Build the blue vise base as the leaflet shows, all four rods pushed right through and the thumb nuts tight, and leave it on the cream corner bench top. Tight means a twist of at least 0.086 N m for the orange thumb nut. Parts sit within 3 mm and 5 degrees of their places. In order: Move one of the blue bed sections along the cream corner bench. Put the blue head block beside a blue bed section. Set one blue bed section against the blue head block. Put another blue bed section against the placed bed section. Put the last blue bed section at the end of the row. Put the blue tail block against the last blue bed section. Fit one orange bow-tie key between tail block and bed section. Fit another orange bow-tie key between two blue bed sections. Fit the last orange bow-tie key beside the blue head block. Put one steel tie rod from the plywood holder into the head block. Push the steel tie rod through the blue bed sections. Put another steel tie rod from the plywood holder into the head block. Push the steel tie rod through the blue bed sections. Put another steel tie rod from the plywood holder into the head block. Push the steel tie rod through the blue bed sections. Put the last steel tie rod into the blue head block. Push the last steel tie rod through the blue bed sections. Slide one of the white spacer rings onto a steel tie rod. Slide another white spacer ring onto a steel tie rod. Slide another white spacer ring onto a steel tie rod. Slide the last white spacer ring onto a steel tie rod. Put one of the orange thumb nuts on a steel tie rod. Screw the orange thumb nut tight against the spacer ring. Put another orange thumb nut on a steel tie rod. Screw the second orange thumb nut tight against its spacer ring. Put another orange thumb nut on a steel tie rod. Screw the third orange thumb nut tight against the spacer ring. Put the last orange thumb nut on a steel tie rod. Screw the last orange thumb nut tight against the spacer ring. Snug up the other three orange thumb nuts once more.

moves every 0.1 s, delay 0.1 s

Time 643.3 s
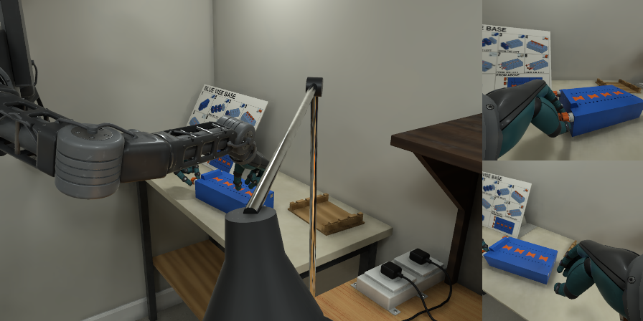C520 R501615513475592530577500563021t515529624i524564625m506564625r490540566e440562411 L462638574555575464428522435007t515469624i515440626m507456563r490457556e331620605

L499501499504500495500
L499500500504500495500
L499500500504499495500
L500500500505499495500
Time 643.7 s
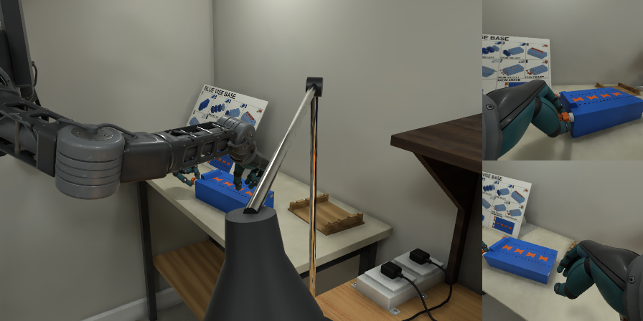C520 R501615513475592530577500563021t515529624i524564625m506564625r490540566e440562411 L461638573561573468430531436007t515469624i515439626m507455563r490457556e329621603

L500501500505500496500
L500501500504500496500
L499500500504500495500
L499500499505500494500
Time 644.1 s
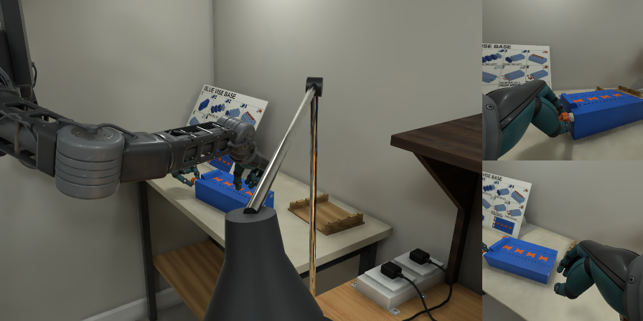C520 R501615513475592530577500563021t515529624i524564625m506564625r490540566e440562411 L462638574566571473432540438007t515469624i515440626m507455563r490457556e327622600

L499501499507500492500
L499501499510500489500e488505476
L499501499508500492500
hold
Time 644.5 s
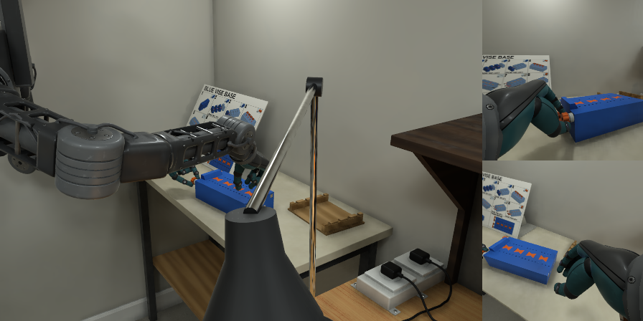C520 R501615513475592530577500563021t515529624i524564625m506564625r490540566e440562411 L461638574574565481438554443007t515469624i515440626m507455563r490457556e323624593

L500500500500500499500
L500500500
hold
Lt502484495i503516494
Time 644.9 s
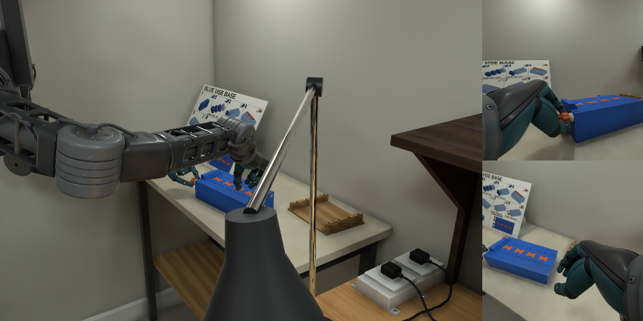C520 R501615513475592530577500563021t515529624i524564625m506564625r490540566e440562411 L461638574576563482440557444007t515469624i515440626m507455563r490457556e322624590

Lt500494498i501506498
Lt500501500i500499500
Lt500503500i499497500
Lt500504500i499496500
Lt500505500i499494500m500501504r500502504
Lt500502500i500496500r500501505
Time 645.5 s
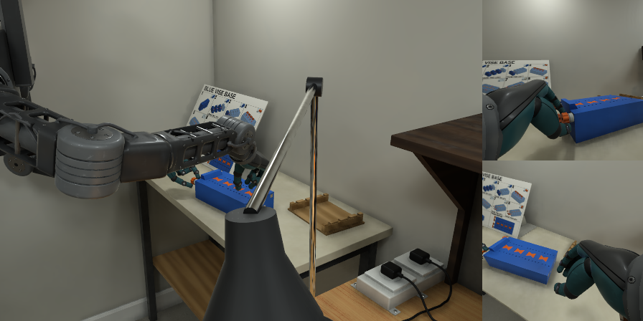C520 R501615513475592530577500563021t515529624i524564625m506564625r490540566e440562411 L461638574576563482440557444013t515473624i515435626m507456563r490457556e322624590

Lm500502505r500501505
Lm500500506r500501505
Lt501499500r500501505
Lm499499504r500501504
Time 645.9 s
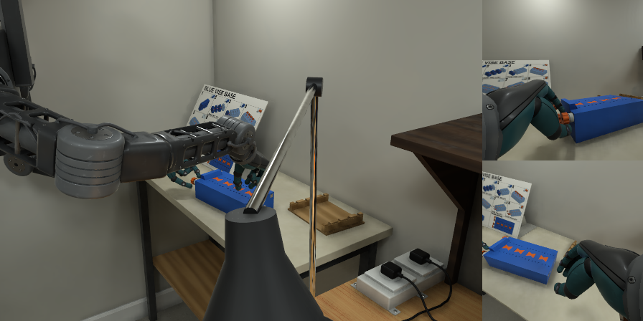C520 R501615513475592530577500563021t515529624i524564625m506564625r490540566e440562411 L461638574576563482440557444015t515475624i515432626m507457571r490459564e322624590

hold
Lm500500502
hold
Le499502493
Le498503488
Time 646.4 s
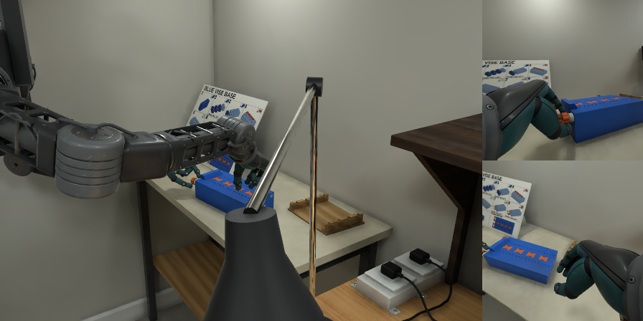C520 R501615513475592530577500563021t515529624i524564625m506564625r490540566e440562411 L461638574576563482440557444015t515474624i515432626m506457574r490460566e322624590

hold
hold
hold
hold
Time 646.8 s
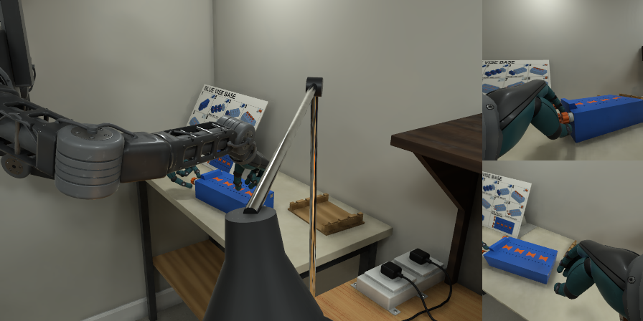C520 R501615513475592530577500563021t515529624i524564625m506564625r490540566e440562411 L461638574576563482440557444015t515474624i515432626m507457574r490460566e321625587

hold
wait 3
L502498501492500509500e511494528
L503498502484500518500
L503498504479500524500e528486548
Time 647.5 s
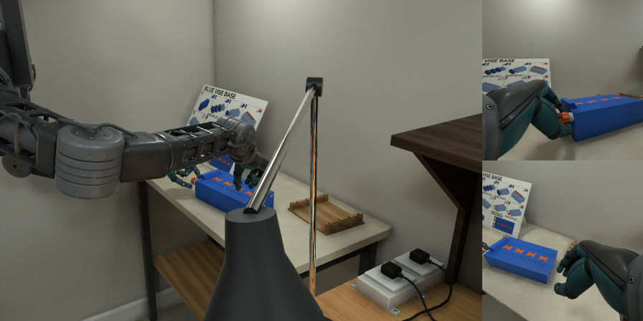C520 R501616513475592529577500563021t515529624i524564625m506564625r490540566e440562411 L461638573573565479437552442015t515474624i515432626m507457574r490460566e323624591

L502500502476500527500
L503500502475501528500
L504500502474501528500
L503499502479501523500
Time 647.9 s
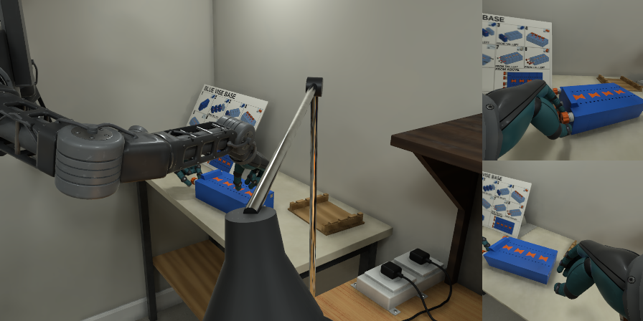C520 R501615513475592530577500563021t515529624i524564625m506564625r490540566e440562411 L462638574546577455427505432015t515474624i515432626m507457574r490460566e336619607

L501499501489501512500
hold
hold
L500500500
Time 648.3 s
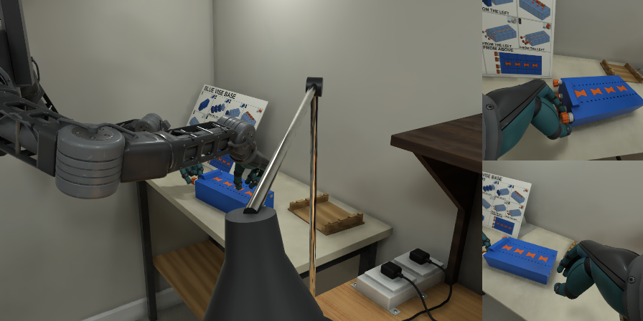C520 R501615513475592530577500563021t515529624i524564625m506564625r490540566e440562411 L462638574529575440428476435015t515474624i515432626m507457574r490460566e343617610

hold
L500500499e499507487
Le498512476
Le498513471
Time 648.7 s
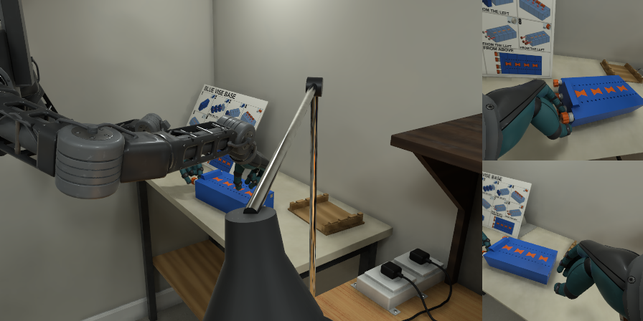C520 R501615514475592530577500563021t515529624i524564625m506564625r490540566e440562411 L462638574530575440428477435015t515474624i515432626m507457574r490460566e343618608

Le499509478
hold
hold
hold
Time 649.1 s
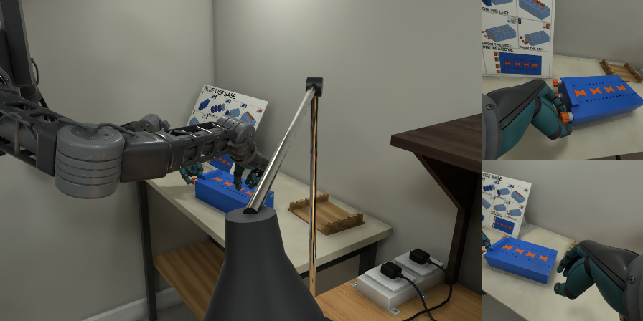C520 R501615513475592530577500563021t515529624i524564625m506564625r490540566e440562411 L462638574529575440428477435015t515474624i515432626m507457574r490460566e342621600

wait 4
L500500501t500498500i500504500
Lt500495500i500506500
Li500507500
L500500500500499500500t500496500i501507500
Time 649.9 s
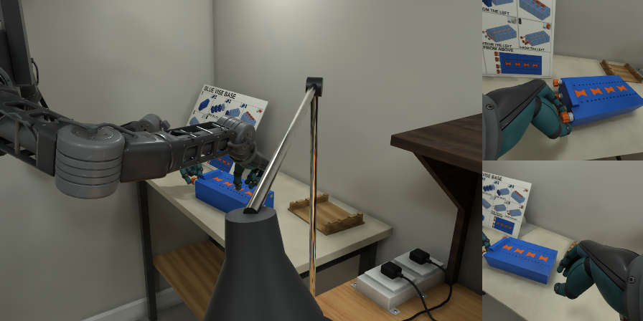C520 R501615513475592530577500563021t515529624i524564625m506564625r490540566e440562411 L462638574530575440428477435011t515472624i515435626m507457574r490460566e342621600

Lt500499500i501503499
Lt500492498i501509497m500500499r500500499
Lt501484495i502516494m500500497r500500497
Lt502480493i503520492
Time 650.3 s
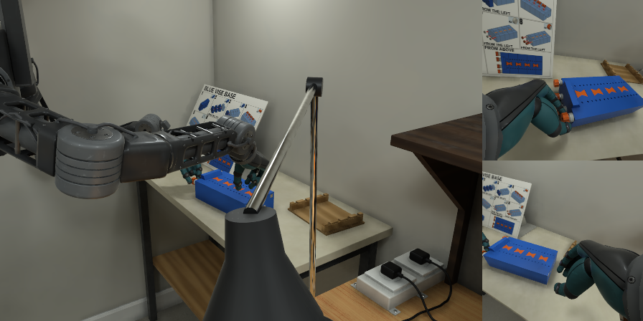C520 R501615513475592530577500563021t515529624i524564625m506564625r490540566e440562411 L462638574530575441428477434007t515470624i515439626m507457574r490460565e342622600

L500500500501500499500m500500497r500500497
L499499500505500494500t502481493i504521492m500500497r500500497
L498499499509500489500m500500497
L498499498512500487500m500500497r500500497
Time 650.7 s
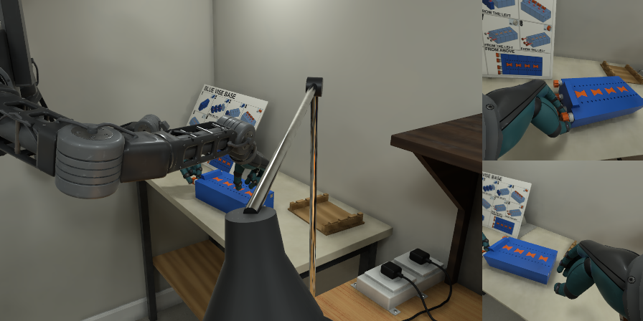C520 R501615513475592530577500563021t515529624i524564625m506564625r490540566e440562411 L462638574533575443428481434006t515469624i516439625m507456570r490459562e341622599

L498499498513500487500
L499499498512500486500t501481494m500500497r500499497
L499500498512500486500
L498500498512500486500i502520492m500500497r500499498
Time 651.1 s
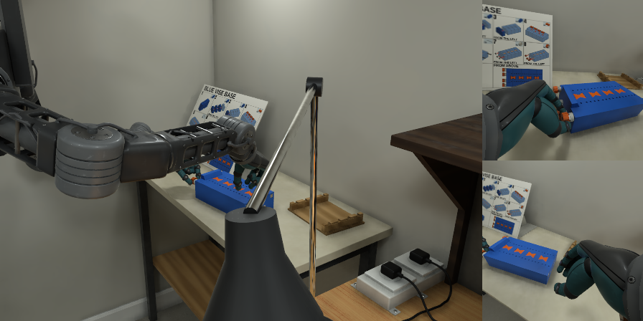C520 R501615513475592530577500563021t515529624i524564625m506564625r490540566e440562411 L462638574548577457427507432006t516469624i517439626m507456567r490459558e333623597

L498500498512500487500
L498500498512500487500
L498501498512500486500t502480493m500499499r499499499
L498501499513500486500
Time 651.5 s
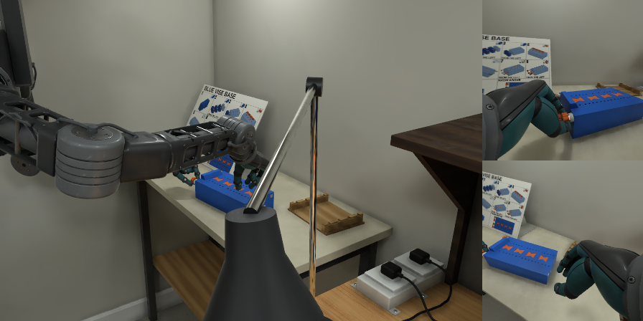C520 R501615513475592530577500563021t515529624i524564625m506564625r490540566e440562411 L462637574564571472432537437007t515469624i516440625m507456564r490458556e324625587

L498501499512500488500e488503478
L499501499507500492500
hold
hold
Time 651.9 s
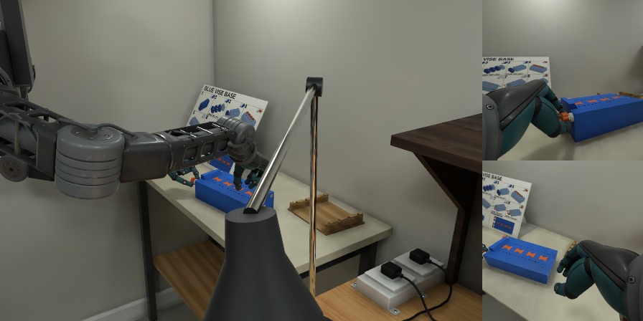C520 R501615513475592530577500563021t515529624i524564625m506564625r490540566e440562411 L461638574574564481438554443007t515469624i516440625m507455563r489457556e321626580

hold
Lt502485495i503515495
L500500500501500500500t501495499i501505499
Lt500501500i500499500
L500499500498500502500t500503500i499497500e502498510
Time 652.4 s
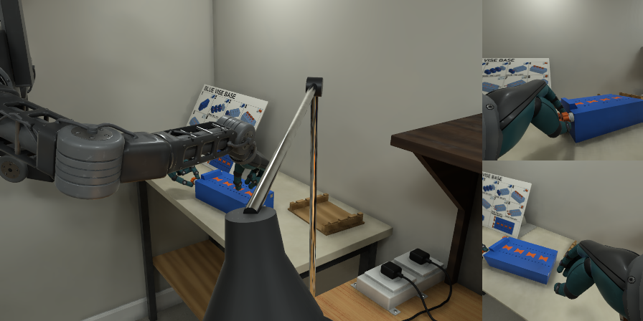C520 R501615513475592530577500563021t515529624i524564625m506564625r490540566e440562411 L461638574574564481438555443009t516471624i516438626m507455563r489457556e321626580

L502498502489500510500t499504500i499496500e512495538
L503498504481500520500t500504500
L504499505477500526500t500501500i500497500m500500502r500501502
L503500502475501528500r500501505
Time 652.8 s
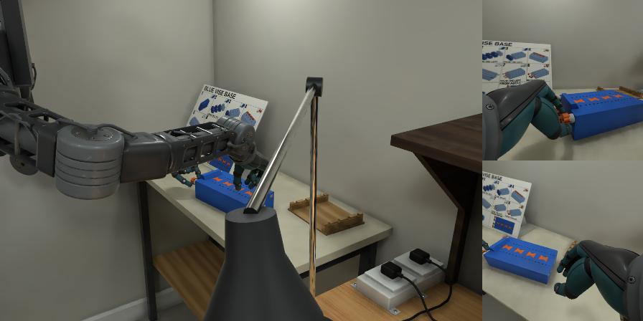C520 R501616514475592530577500563021t515529624i524564625m506564625r490540566e440562411 L462637574561572468430530435014t515474624i515435626m507455563r489457556e326624593

L503500501475501528500m500501507r501502506
L503500503476501527500t499495500i500506500m499501510r501502508
L502499502484501517500e524493510
Lt500495500i501507499
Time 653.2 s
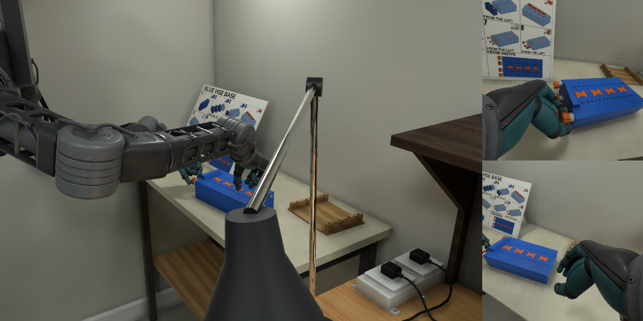C520 R501615513475592530577500563021t515529624i524564625m506564625r490540566e440562411 L462638574532575442428479434011t515472624i515436626m506457572r490460564e340621603

Lt500499500
L499501499501500500500t501493498i501509497m500500499r500499500
Lt501486496i502516495m500500497r500500497
Lt502480493i503521492
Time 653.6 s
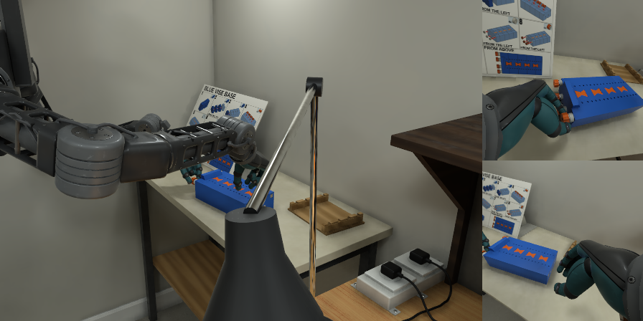C520 R501615513475592530577500563021t515529624i524564625m506564625r490540566e440562411 L462638574530575441428477434008t515470624i516439625m506456573r490460565e342620604

Lm500500497r500500497
Lm500500497r500500497
Lt502481494m500500497r500500497
L499500500504500495500m500500497r500500497
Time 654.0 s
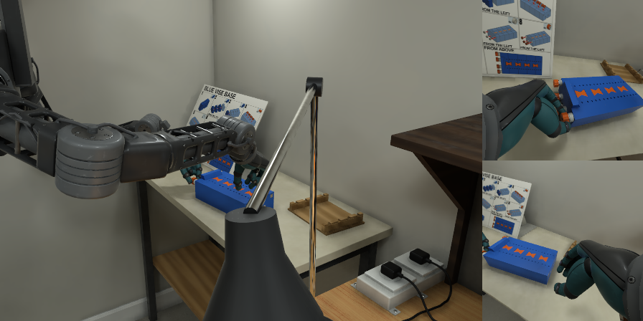C520 R501615513475592530577500563021t515529624i524564625m506564625r490540566e440562411 L462638574530575441428477434007t515469624i515439625m506456570r490460561e342620604

L498500499509500490500
L498500498512500487500m500500497r500499497
L498500498513500486500
L498500498513500486500m500500497
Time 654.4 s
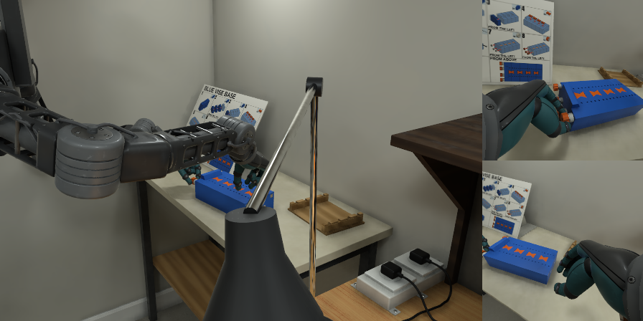C520 R501615513475592530577500563021t515529624i524564625m506564625r490540566e440562411 L462638574541577451426496433007t515470624i515440625m506456567r490459558e338621603

L498500498512500486500m500500497r500499499
L498500498512500487500
L498500498512500487500
L499501498512500486500m500499499r499499499e484504483
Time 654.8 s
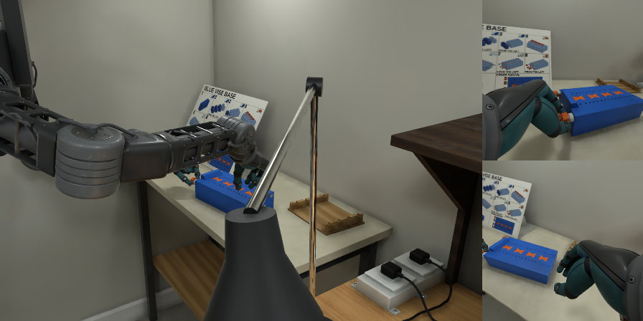C520 R501615513475592530577500563021t515529624i524564625m506564625r490540566e440562411 L461637574556575465428523434007t515470624i515440625m506456564r490458556e330623598

L499501498512500486500
L498501498512500486500
L498501498512499487500
L499501499508500492500
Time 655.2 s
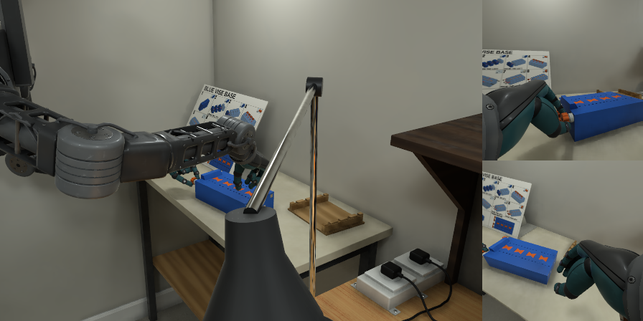C520 R501615513475592530577500563021t515529624i524564625m506564625r490540566e440562411 L461637573572566479437551442008t515470624i515440625m506455563r489457555e322625586

L500501500503500497500
hold
hold
hold
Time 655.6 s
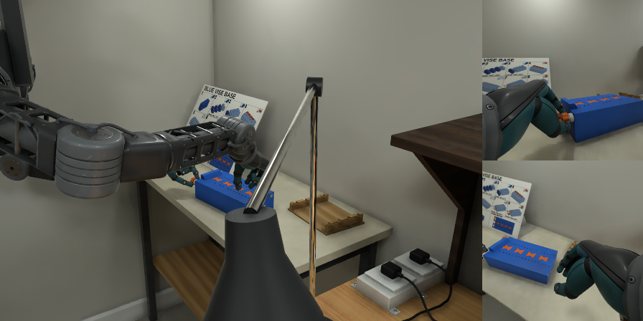C520 R501615513475592530577500563021t515529624i524564625m506564625r490540566e440562411 L461638573574564481438554443008t515470624i516440625m506455563r489457555e321625583

Lt501484495i503516494
L500500500t500494498i501506498
Lt500501500i500499500
L500500500498500501500t500503500i499497500e502499509
L502499502490500510500t500504500i499496500e513495535
L503498504482500519500i500497500
L504498505478500525500t500501500i500497500m500500501r500500501
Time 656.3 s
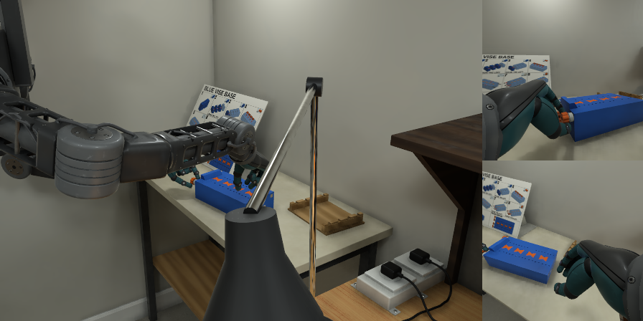C520 R501616513475592530577500563021t515529624i524564625m506564625r490540566e440562411 L461638574568569474434542438014t515474624i515436625m506455563r489457555e326624594

L504500502476501527500m500501505r500502504e534488536
L503500501475501528500e536488528
L503500503475501527500t500496500i500504500m500501510r501502509
L502499502483501518500t500495500i500505500
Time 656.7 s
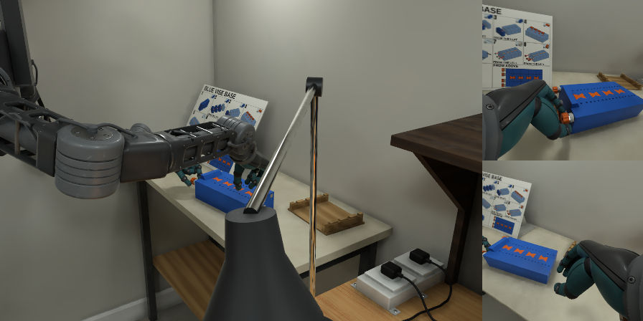C520 R501615513475592530577500563021t515529624i524564625m506564625r490540566e440562411 L462638574543577452427498432015t515474624i515433625m506456567r489459559e337620604

Lt501500500i500506500
L499500499499500502500t501501500i501506500
Lt501497499i501503499
Lt501490498i502509497m500500498r500500499
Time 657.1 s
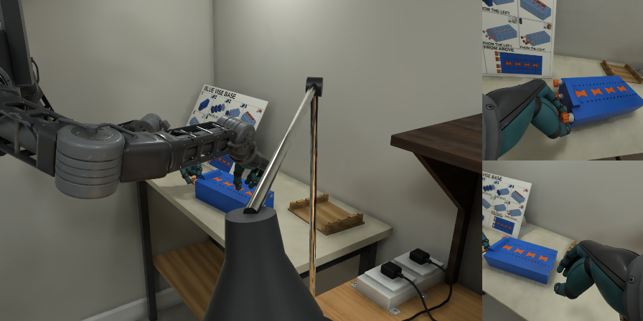C520 R501615513475592530577500563021t515529624i524564625m506564625r490540566e440562411 L462638574530574440428476435011t515473624i515437626m506456574r490460566e343619607

Lt501484496i502514495m500500497r500500497
Li502514495m500500497
Lt501485496i502514495m500500497r500500497
Lm500500497r500500497
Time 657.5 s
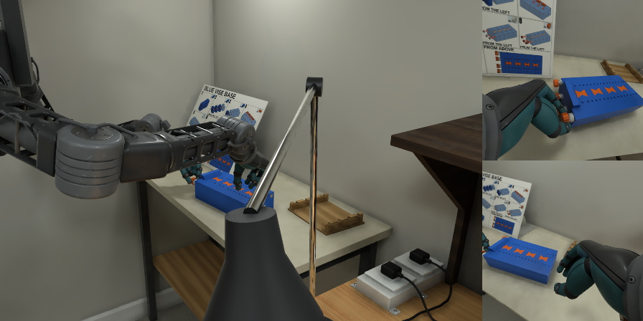C520 R501615513475592530577500563021t515529624i524564625m506564625r490540566e440562411 L462638574529574440428476435008t515470624i516440625m506456572r490460563e343619606

Lm500500497r500500497
L500500500502500498500m500500497r500500497
L499500499506500493500
L498500499510500489500t502485496m500500497r500499497
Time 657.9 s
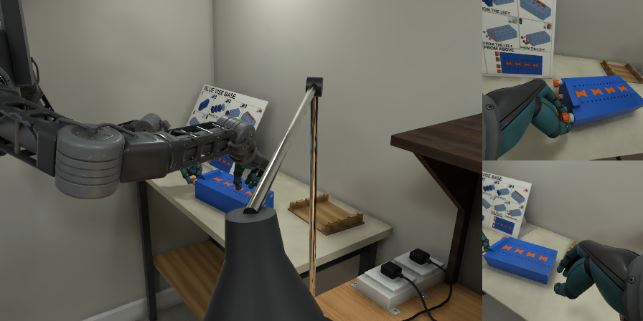C520 R501615513475592530577500563021t515529624i524564625m506564625r490540566e440562411 L462638574531575442428479434008t515471624i516440625m507456567r490460559e341619606

L498500498512500487500
L498500498512500487500m500500497
L498500498512500486500t502484495i502514495r500499499
L498500498512500486500
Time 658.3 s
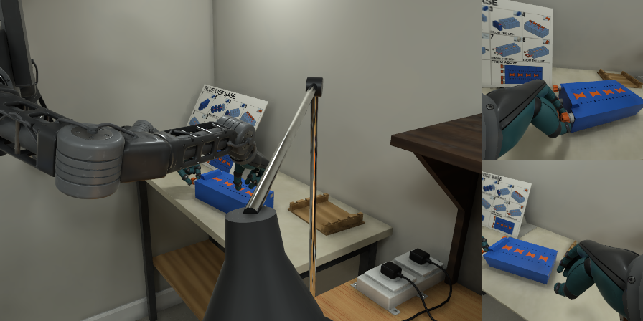C520 R501615513475592530577500563021t515529624i524564625m506564625r490540566e440562411 L462638574544577453426501433008t515470624i516440625m507456565r490459557e336620604

L498500498512500486500t502483495i502515495m500499499r499498499e484504489
L499500498512500487500i502516494
L499501499512500487500
L499501499512499486500t502482494
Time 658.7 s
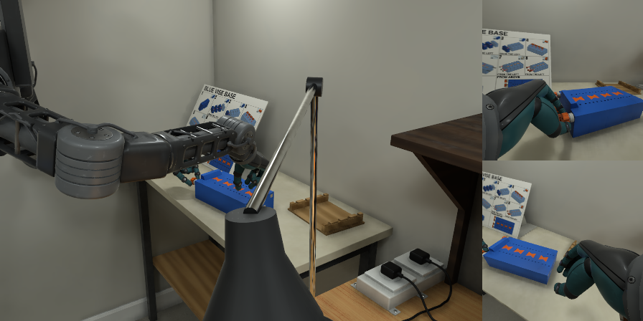C520 R501615513475592530577500563021t515529624i524564625m506564625r490540566e440562411 L461637574561573468430531436008t515470624i516440625m507455563r489457556e327623597

L498501499513499486500i503517494
L498501498512500488500t503480493i503518493
L499501499507500493500
L500501500502500497500
